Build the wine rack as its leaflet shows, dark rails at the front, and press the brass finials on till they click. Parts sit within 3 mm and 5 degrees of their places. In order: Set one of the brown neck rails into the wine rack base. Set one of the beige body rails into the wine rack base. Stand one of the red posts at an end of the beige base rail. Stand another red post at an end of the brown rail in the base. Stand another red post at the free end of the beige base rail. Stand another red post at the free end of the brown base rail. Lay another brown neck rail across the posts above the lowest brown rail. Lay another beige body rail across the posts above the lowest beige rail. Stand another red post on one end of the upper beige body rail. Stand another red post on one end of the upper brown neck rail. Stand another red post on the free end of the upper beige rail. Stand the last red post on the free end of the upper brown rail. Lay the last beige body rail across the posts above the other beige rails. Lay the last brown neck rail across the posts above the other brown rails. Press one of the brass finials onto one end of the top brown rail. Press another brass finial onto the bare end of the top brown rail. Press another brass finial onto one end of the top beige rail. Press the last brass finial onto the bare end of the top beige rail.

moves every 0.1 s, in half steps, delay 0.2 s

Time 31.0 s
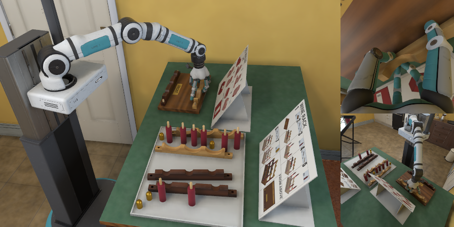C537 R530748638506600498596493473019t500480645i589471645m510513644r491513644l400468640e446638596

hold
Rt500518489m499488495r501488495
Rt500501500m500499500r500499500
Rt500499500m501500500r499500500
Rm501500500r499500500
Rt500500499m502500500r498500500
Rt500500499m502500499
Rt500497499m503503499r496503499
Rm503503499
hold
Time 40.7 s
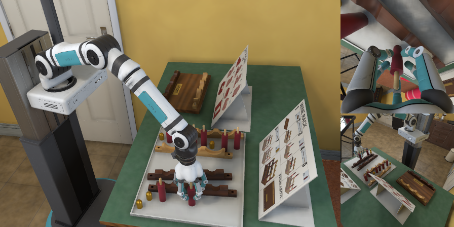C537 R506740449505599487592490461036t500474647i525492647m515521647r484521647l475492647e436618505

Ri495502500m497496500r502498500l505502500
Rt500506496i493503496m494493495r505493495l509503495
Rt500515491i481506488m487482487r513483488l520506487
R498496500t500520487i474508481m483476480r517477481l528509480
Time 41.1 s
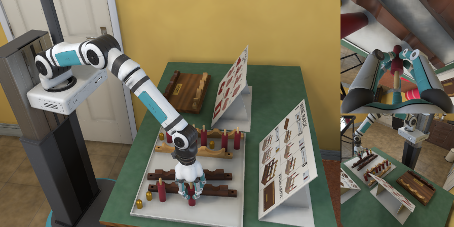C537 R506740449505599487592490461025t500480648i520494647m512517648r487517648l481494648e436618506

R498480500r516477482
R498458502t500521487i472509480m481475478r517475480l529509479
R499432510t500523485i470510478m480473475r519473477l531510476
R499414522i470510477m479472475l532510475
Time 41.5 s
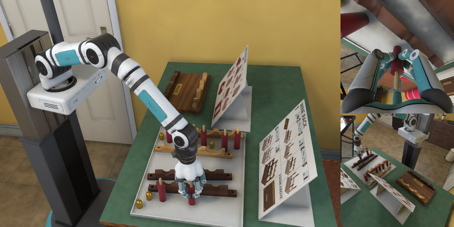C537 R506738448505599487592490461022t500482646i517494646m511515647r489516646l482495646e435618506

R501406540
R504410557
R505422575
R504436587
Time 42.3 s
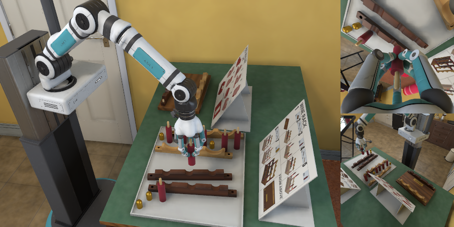C537 R508707474505599487592490462021t500482646i517494646m511515646r489516646l482494646e428593521

R508486606
R508492606502500500500
R506494607504498502500
R506494607
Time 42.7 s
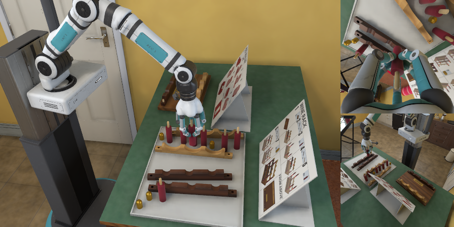C537 R510704494505599487592490461021t500482646i517494646m511515646r489516646l482494646e426586532

R506494605
R506494605
R506496605
R506496605
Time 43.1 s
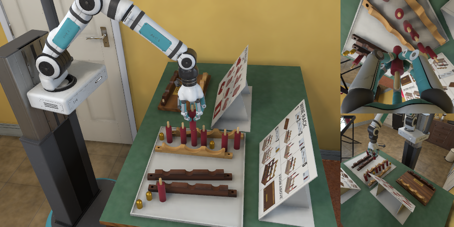C537 R512703520504599488592491462021t500482646i517494646m511515646r489516646l482494646e426584542

R506494605504500500500
R506494607
R506496605
R506496605502498500500
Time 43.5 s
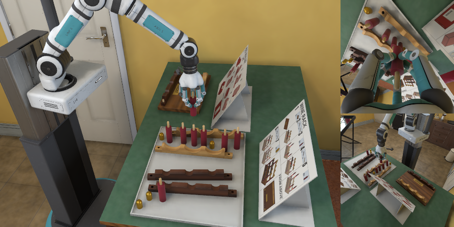C537 R514703541504599489592492462021t500482646i517494646m511515646r489516646l482494646e427583552

R506498605
R506502607
R508506606
R506512605
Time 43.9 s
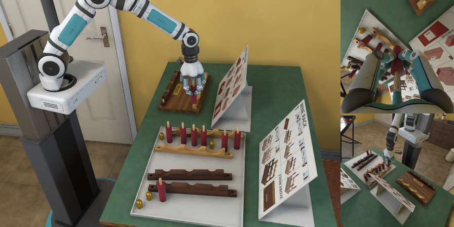C537 R516702567504599490592493463021t500482646i517494646m511515646r489516646l482494646e428584561

R506522601
R505534597m479472474r518472477
R505550583
R503560563
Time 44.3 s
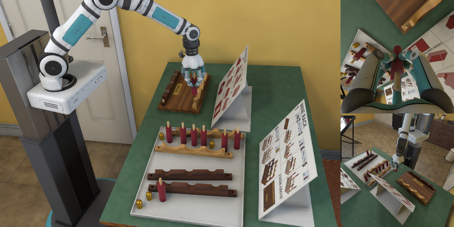C537 R518706587504599490592493463021t500482646i517494646m511515646r489516646l482494646e432589571

R500556534
R498542514
R498522502
hold
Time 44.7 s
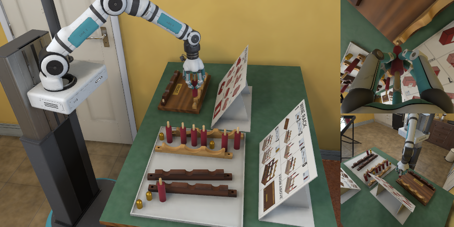C537 R519719602504599490592493463021t500482646i517494646m511515646r489515646l482494646e437598579

R496498498
R496498498502500500500
hold
hold
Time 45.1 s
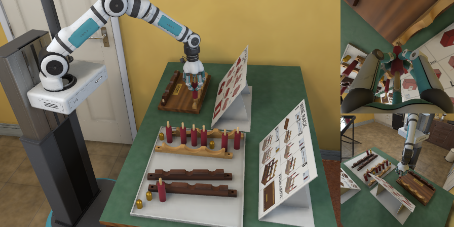C537 R519721602504599490592493463021t500482646i517494646m511515646r489515646l482494646e438600579

hold
hold
R496496498
hold
R496496498
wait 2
R496504498500500498500
R494514497
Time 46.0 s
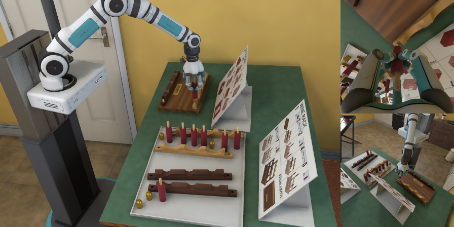C537 R519721602504600491592493463021t500482646i517494646m511515646r489515646l482494646e438600579

R494520499498500498500
R496522500
R498520500
R498518498
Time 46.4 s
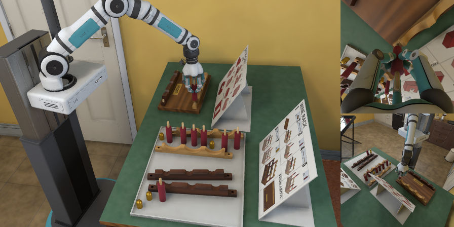C537 R519724602505599490592492463021t500482646i517494646m511515646r489515646l482494646e438600579

R498516498
R496514498
R498512500
R498512500
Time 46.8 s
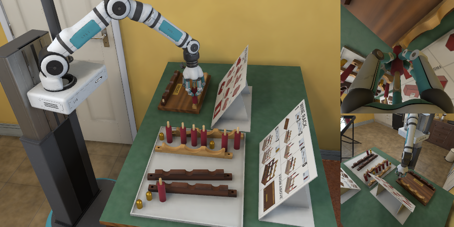C537 R519729602505599490592492463021t500482646i517494646m511515646r489515646l482494646e440603580

R496512500
R496510500
hold
hold
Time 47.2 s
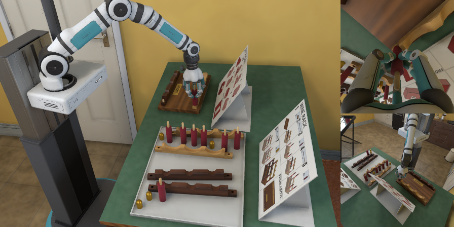C537 R519732602505599490592492463021t500482646i517494646m511515646r489515646l482494646e441605580

R496500498t500518489i476507484m483478481r515479484l526509482
Rt500506497i491503496m494492495r505492496l509503495
Rt500499500i500500501m500500501r500500501l500499500
Ri501500500m500501500r499500500
Rr500500499l500500499
Rt500500499i500500499m500500499r500500499l500500499
Rt500497499i502499499m501501499r499502499l498500499
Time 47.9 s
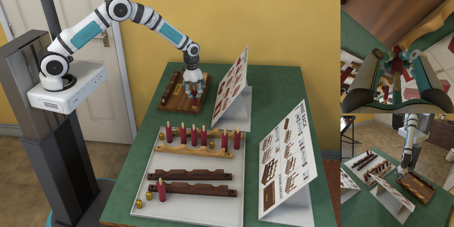C537 R519732602505599490592492463025t500480646i519494647m512517648r487517647l481494647e441605581

Rt500492500i506498499m504506499r496505499l493498500
Rt500491501i509497500m505507499r495507500l491497500
Rt500495501i506498501m504505500r497504501l494498501
R498494500
